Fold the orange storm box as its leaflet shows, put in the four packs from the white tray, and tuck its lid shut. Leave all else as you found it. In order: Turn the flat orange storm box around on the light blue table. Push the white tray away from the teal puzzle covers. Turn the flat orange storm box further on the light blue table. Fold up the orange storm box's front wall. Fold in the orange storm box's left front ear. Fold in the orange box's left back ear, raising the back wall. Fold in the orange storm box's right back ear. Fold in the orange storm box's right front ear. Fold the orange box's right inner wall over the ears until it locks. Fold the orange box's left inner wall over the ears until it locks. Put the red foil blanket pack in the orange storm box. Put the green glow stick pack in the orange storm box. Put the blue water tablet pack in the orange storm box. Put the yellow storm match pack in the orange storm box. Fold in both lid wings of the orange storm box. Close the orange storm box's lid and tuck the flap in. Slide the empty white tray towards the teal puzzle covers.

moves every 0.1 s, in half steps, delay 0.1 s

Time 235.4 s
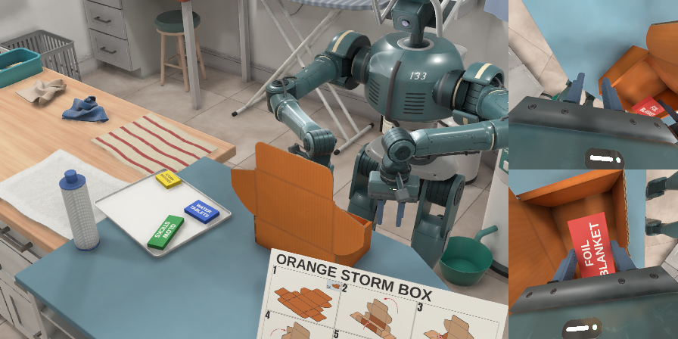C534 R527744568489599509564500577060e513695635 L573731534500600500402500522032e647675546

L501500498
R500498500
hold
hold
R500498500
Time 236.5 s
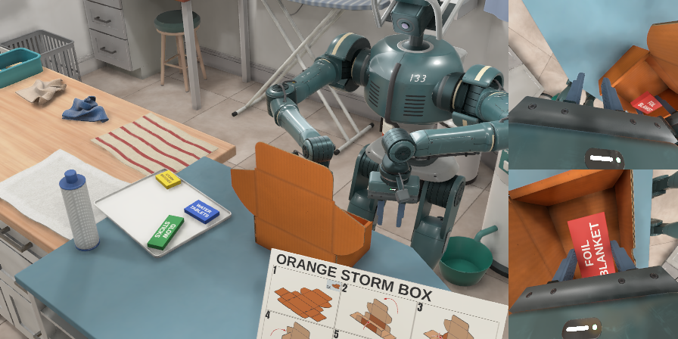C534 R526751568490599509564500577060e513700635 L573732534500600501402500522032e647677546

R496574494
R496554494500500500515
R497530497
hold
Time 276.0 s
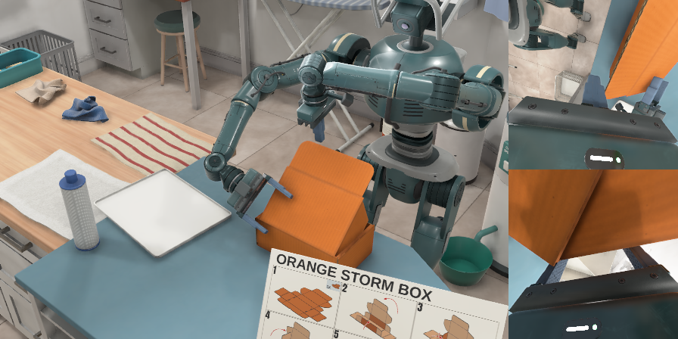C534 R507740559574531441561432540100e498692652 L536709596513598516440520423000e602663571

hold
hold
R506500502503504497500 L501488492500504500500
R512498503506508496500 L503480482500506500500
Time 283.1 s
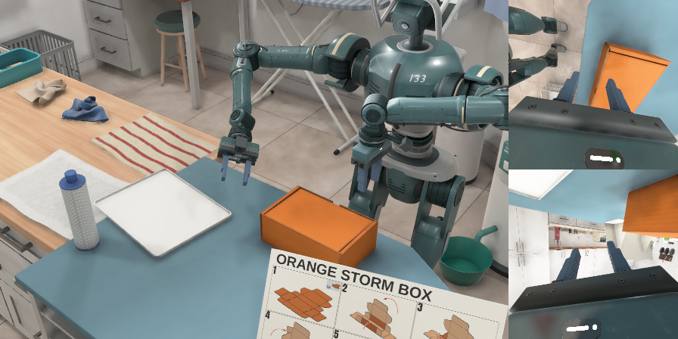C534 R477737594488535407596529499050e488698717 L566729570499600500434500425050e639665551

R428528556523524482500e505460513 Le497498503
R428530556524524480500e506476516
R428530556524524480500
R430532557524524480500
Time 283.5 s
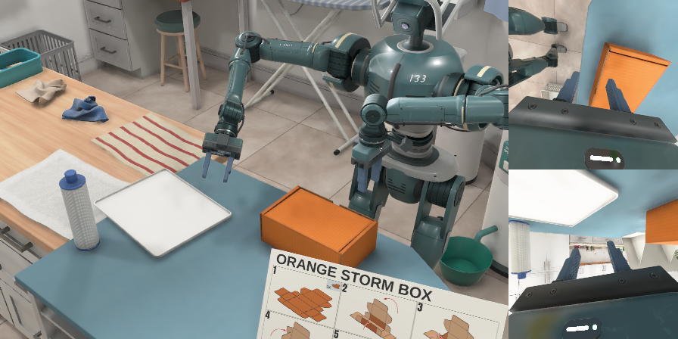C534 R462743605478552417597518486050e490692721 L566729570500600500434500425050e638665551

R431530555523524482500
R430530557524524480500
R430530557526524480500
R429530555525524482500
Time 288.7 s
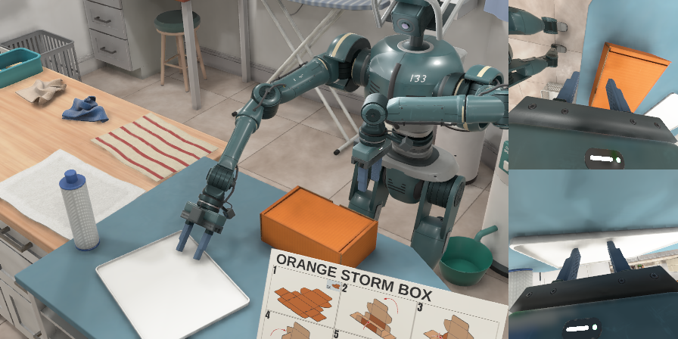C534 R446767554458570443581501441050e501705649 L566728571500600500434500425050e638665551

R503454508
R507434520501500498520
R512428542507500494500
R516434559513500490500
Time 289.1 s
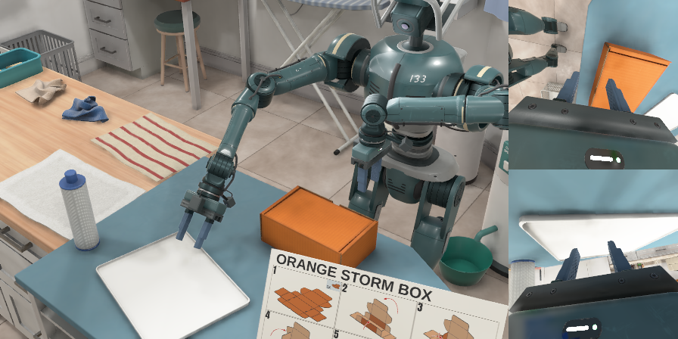C534 R447757557459572443581500441057e497698653 L566728570500600500434500425050e638665551

R519440573516500487500
R520444580516498487500
R521444583518498488500
R523444584519500486500e489450563
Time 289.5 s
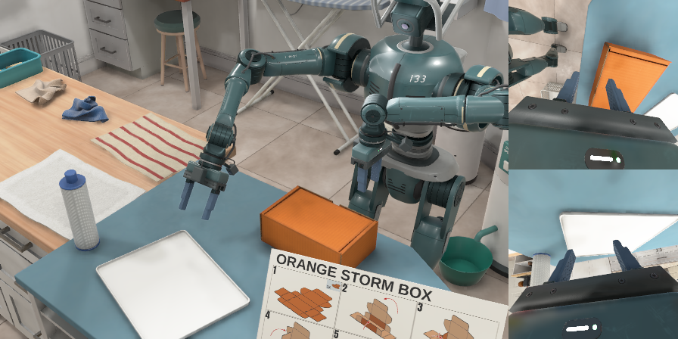C534 R451745572465580452581500441070e491685667 L566729570500600500434500425050e638665551

R522444581519500486500
R519448578519500486500
R516458564515500489500
R513470547510500491500
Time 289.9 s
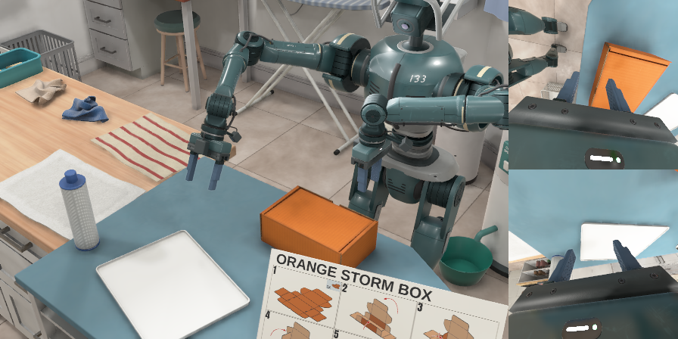C534 R456733589472589463581500441070e489676680 L566729570500600500434500425050e638665551

R508484527507498494500
hold
hold
hold
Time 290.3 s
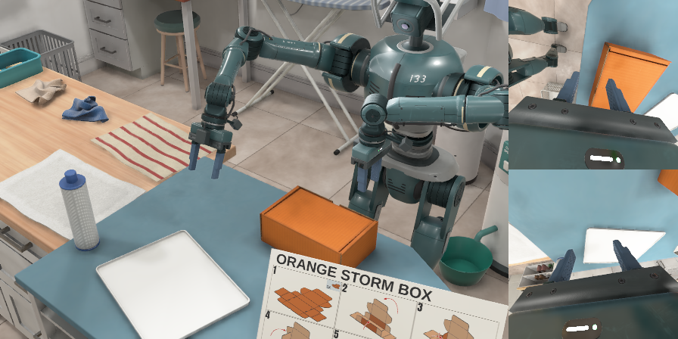C534 R457730594475591466581500442070e489674685 L566729570500600500434500425050e638665551

hold
hold
hold
hold
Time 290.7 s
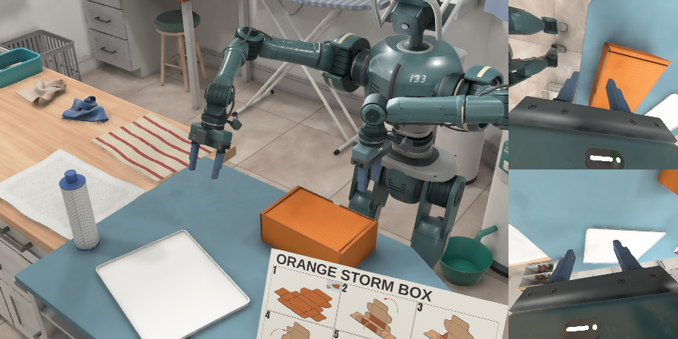C534 R457730594476591466581500442070e489674685 L566729570500600500434500425050e638665551

hold
hold
hold
hold
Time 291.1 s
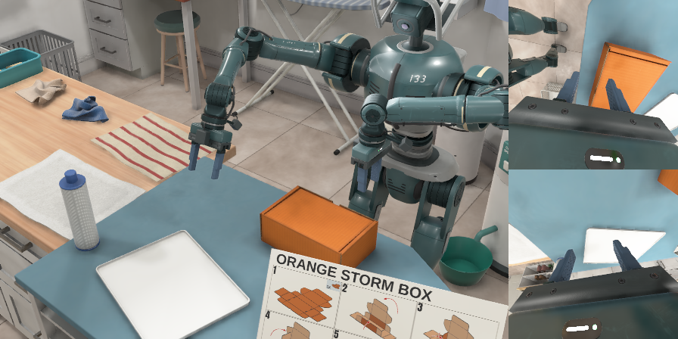C534 R457730594476591466581500442070e489674685 L566729570500600500434500425050e638665551

done
